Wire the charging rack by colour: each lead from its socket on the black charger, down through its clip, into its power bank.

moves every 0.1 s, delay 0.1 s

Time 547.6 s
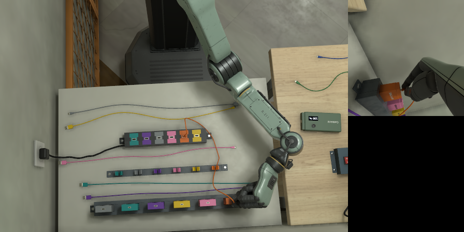C578 R553829245419552473501454411000t509555646i522566651m508554576r486551568e545817357

R502508501501500510500
hold
hold
hold
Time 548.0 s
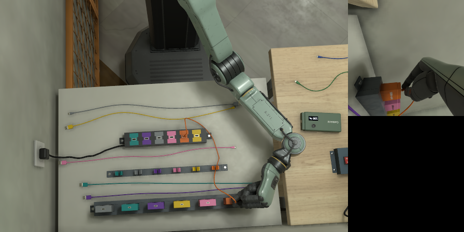C578 R553829245415545473505455411000t509555646i522566651m508554576r486551568e546816357

R498506501501500495500
R497505501501500490500
R497504501502500489500
R497505501502500491500
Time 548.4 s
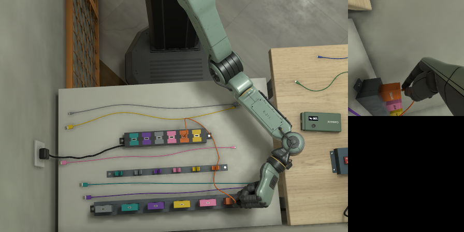C578 R553829245421554473500455411000t509555646i522566651m508554576r486551568e544817357

R498506500501500499500
R500508501501500507500
R502509501501500510500
R502509501500500510500
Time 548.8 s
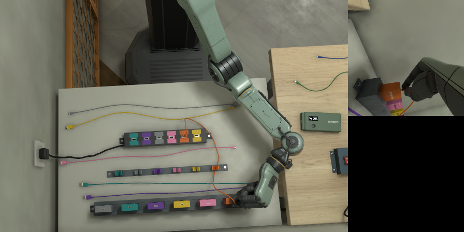C578 R553829245416548473503455411000t509555646i522566651m508554576r486551568e545817357

R500508501500500506500
hold
hold
R499505501t512512496i504477491r500501501
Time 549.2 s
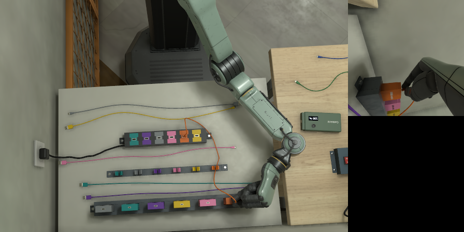C578 R553829245415545472505454411000t509555646i522566651m508554576r486551568e546816357

R499504501t512500500i502490496m500499505r500499505
R499503501t511486502i499506499m500497508r500497508
R500503501t509482503i497511499m500500507r500497509
R502501500501500500500t508482502i497511498m500500508r500499507
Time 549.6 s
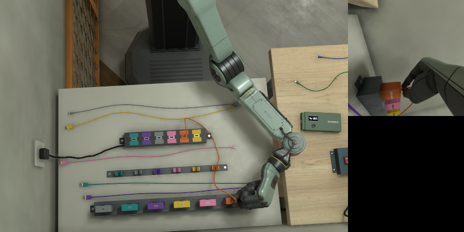C578 R553829245415545473505455411002t517542648i522573650m508552584r486548576e546817357

R504498500502500500500t505486501i498508499m500501506r500500505
R508496501503500501500t502495501i499502500m500499504
R512494503504500501500t499501500m500500502r500500501
R516490505506500500500
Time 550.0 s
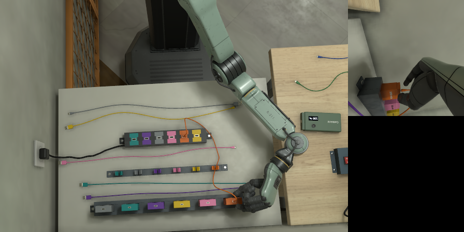C578 R557827246414545475505460409012t520534649i521577650m508552589r486548580e548815356

R519486507507500500500t499503500i500499500
R521482510508500500500
R522479511509500500500
R517482510507500500500
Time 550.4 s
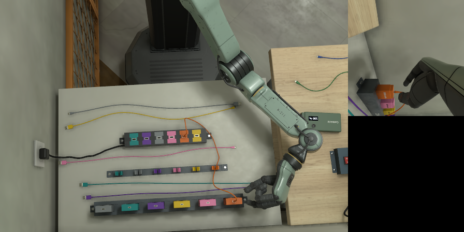C578 R567819251414548481505471404009t520536649i521577650m508552590r486548580e554810355

R511488507504500500500
R505494503502500500500
hold
hold
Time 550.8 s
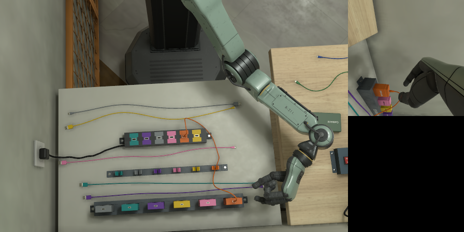C578 R569817252414548482506474404009t520536649i521577650m508552590r486548580e556808355

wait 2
Rt499495501i499507502
Rt499480503i498523503
Rt500464501i499538500
Rt500458498i500539497
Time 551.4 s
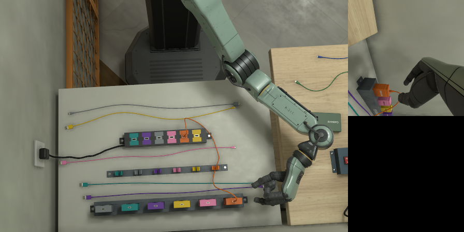C578 R569817252414548482505474404028t519525651i519591653m508553590r486548580e556808355

Rt501469496i501526496
hold
hold
hold
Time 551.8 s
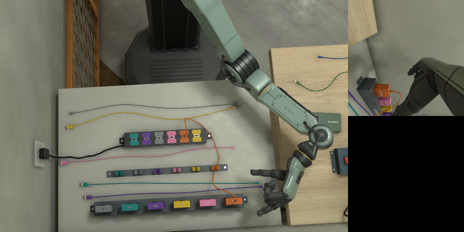C578 R569817252414548482505474404081t520487647i520622649m508553590r486548580e556808355

Ri500502499
R500500500501500500500t500502501i500498501
R499499498503498499500t500505501i500495500
R498498495506495497500t500508501i500492500
R496497492511491495500t499510501i499491500
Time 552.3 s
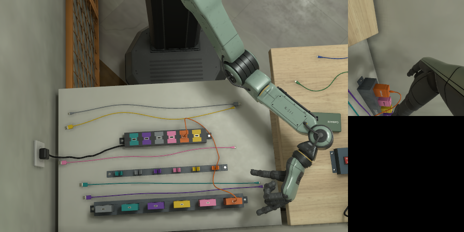C578 R568817251416551481509479403074t520491648i520616650m508553590r486548580e555808354

R495496489514487493500t499510500i499490500
R494495488515483492500t500507500i500490500
R495495489515481493500t500505498i500489496
R494495490514479493500t500503498i500489490
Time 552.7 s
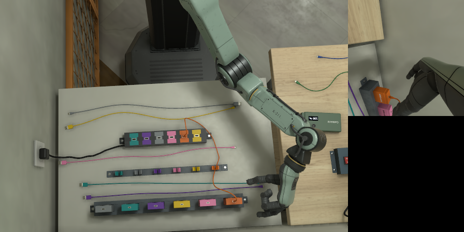C578 R567815245429566474535501406055t519502649i520600648m508553590r486548580e549810351

R492497491513479492500t500506500i501490486
R490498492513479492500t500508500i502491485
R489498492512478492500t500509495i502491490
R488497492511478492500t501511488i502491495
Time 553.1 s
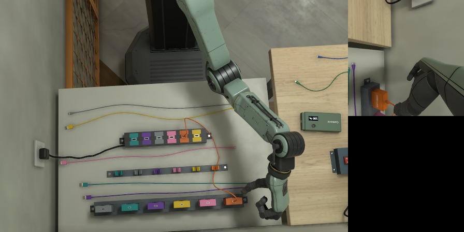C578 R563815241448578466565511425039t520512646i522588631m508553590r486548580e539810346

R487496493511478491500t502512482i501490499
R486494493510478491500t502511485i501494500
R485494493510478491500t501510491i500495500
R485495495509477490500t501510497i501496500
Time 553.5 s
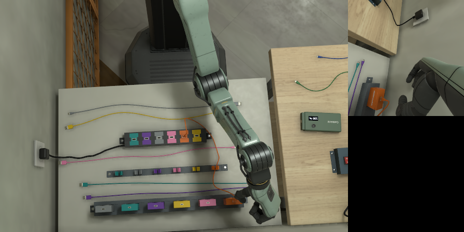C578 R559813238471589464588510453020t522526629i523579631m508553590r486548580e528807337

R485497497508477490500
R485501499508477490500t500504500
R486506501508477490500t500502500
R487511503507479489500t500502500
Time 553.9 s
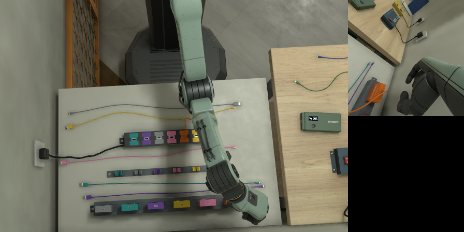C578 R554814238497594467599499488013t522533629i524577631m508553590r486548580e516802330

R489516505506482490500t500504500
R492518505504487493500t500502499i500497499m500500499r500500499
R496518504503492495500i499500500m500499500r500501500
R499519503502496498500t500501500m500500501
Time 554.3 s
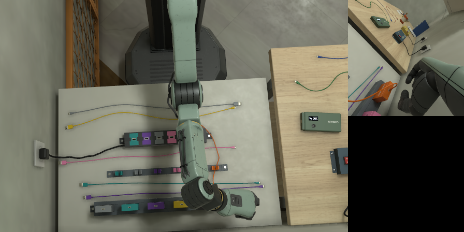C578 R552820240511596473599490505009t522535628i524575630m508552589r486548579e510800329

R500518502i500501500m500500501
R500515502500500500500
R499513503r500499500
R499510503
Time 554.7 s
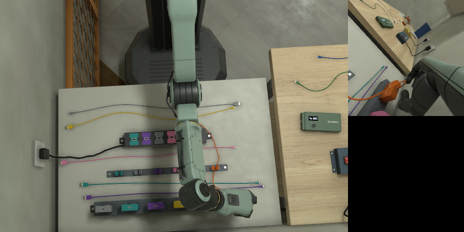C578 R552827241512596473599489506009t522536629i524576630m508552590r486549580e509803331

R500508502
R500505502
R500504501
hold
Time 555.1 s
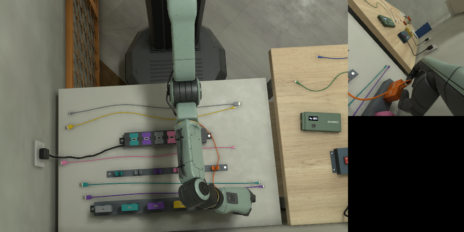C578 R551830242512596473599489506009t522536629i524576630m508552590r486548580e509805332

hold
hold
R501500502t500503500i500497500
R502501502t500505500i500495500
R502501501
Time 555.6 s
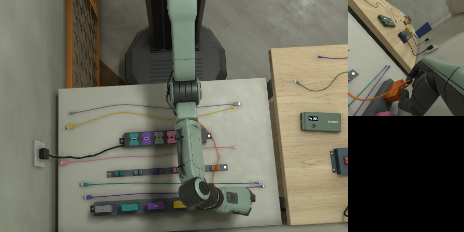C578 R552830243512596473599489506006t522538629i524574631m508552590r486548580e509805332

Ri501495500
Ri501495500
Rt500502500i501495500
Rt500503500i500495500
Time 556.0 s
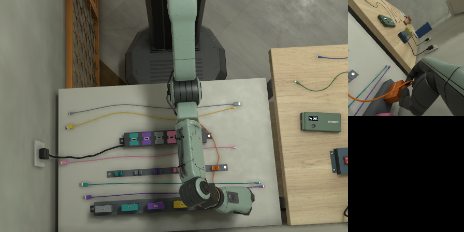C578 R552831243512596473599489506000t522542629i525567631m508552590r486548580e510805332

Rt500504500i500495500
Rt500504500i500496500
Rt500502498i500498498m500500499
Rt501508495i502493495m500500497r500501497
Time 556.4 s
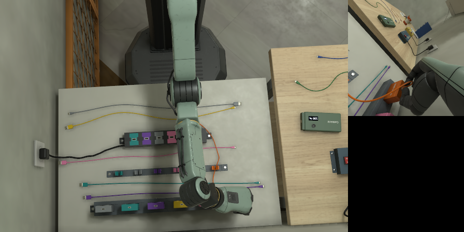C578 R552830243512596473599489506000t522543629i525565631m508552590r486548580e510805332

Rt502513492i503488492m500499496r500500496
Rt502514492i503487492m500500496
R500501501500500499500t502515492i503486492m500500496r500500497
R500502501500500498500m500500496r500500497
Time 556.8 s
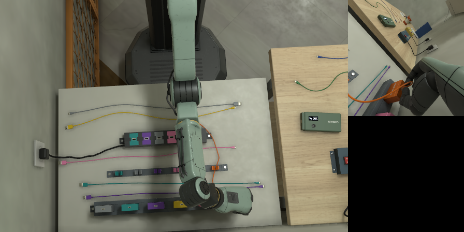C578 R552831243512596473599489506000t522543629i525565630m508552585r486548576e509805332

R500504500500500498500m500500496r500500497
R500505500500500498500m500500496r500501497
R500506501501500498500m500500496r500501497
R500507501501500498500
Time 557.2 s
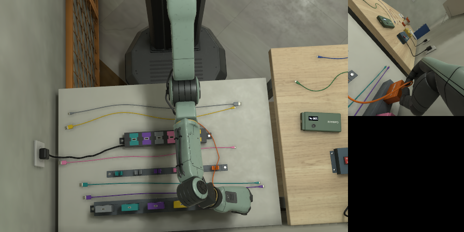C578 R552830243516595473599485506000t522543629i525565631m508552579r486549571e509806333

Rm500500497r500501497
hold
R501507500m500501498r500501497
hold
R501508500
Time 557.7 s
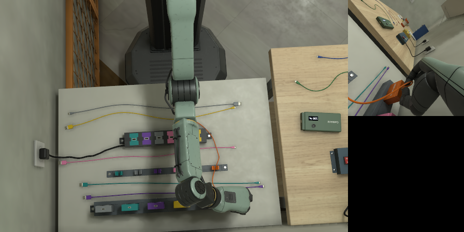C578 R552831243517595473599484506000t522543629i525565631m508553577r486550568e508806333

R502509500500500504500
R502510501500500507500
R502511501500500508500
R501511500500500507500
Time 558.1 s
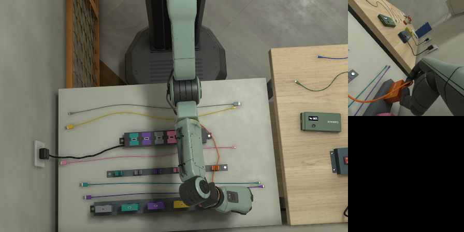C578 R552832243509596473600492506000t522543629i525565630m508553576r486551568e510805333

R500508500501500500500
R499508501501500493500
R499508501501500492500
R500508500501500495500
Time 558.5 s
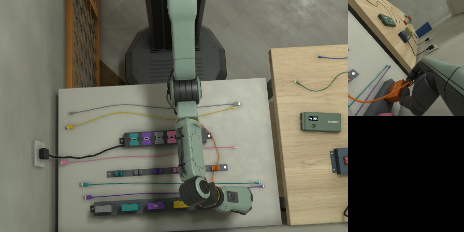C578 R552832243514595473599487506000t522543629i525565631m508553576r486551568e509806333

R501508500500500500500
R501508500500500504500
R501508500501500504500
hold
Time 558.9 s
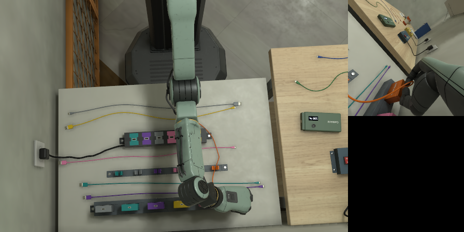C578 R552832243512595473599489505000t522543629i525565631m508553576r486551568e510806333

hold
R500507501t502513493i503488493m500501500r500501501
R500506501t501505496i501497496m500500505r500499505
R500504500t500496499i499508499m500499511r500499506
R500502500t500493501i499511500m500499508r500496509
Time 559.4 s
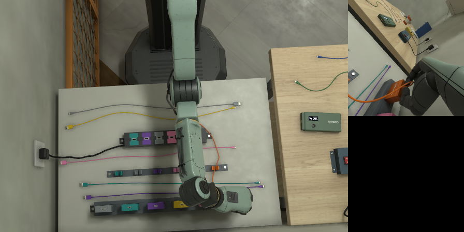C578 R552832243512596473599489505000t522543627i525566629m508553581r486550572e510806333

R500499500t500491502i498512502r500498508
R500497500t500495501i499506501m500500503
R500496499m500500504r500501503
R500494498r500501501
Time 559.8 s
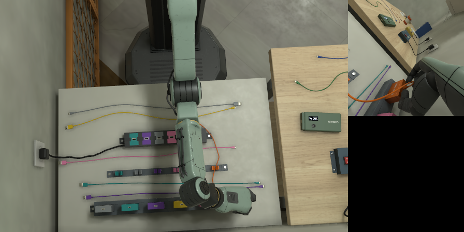C578 R552831242512596473599489505010t522536629i523577631m508552588r486548580e510805332

R500489498
R500484498
R500479498
R500476499
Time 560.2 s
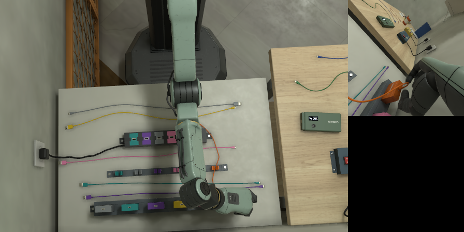C578 R552826242512596474599489505010t522536629i523577630m508552589r486548580e510802330

R500480499
R500487499
R500493500
R500498500
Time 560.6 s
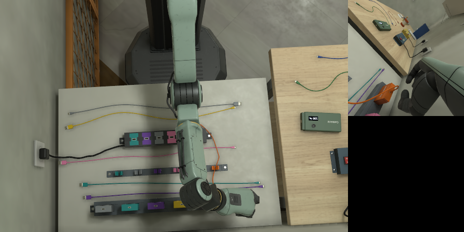C578 R552818241512596473599489505010t522536629i523577630m508552589r486548580e510800328

hold
hold
R494497501502504499500t500501500i500498500
R485493502504509498500t500505500i501495500
R473488503507515497500
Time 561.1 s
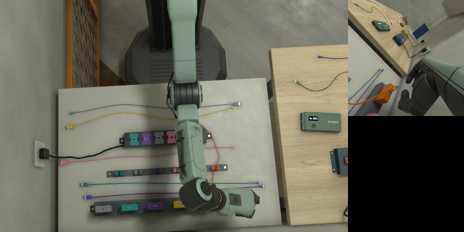C578 R549817242511596476599488498008t522537629i524575631m508552589r486548580e508801329

R465485505510521497500i501495500
R460485507512525496500i500496500
R459488509512527496500
R459493511511528497500t500502500i500499500
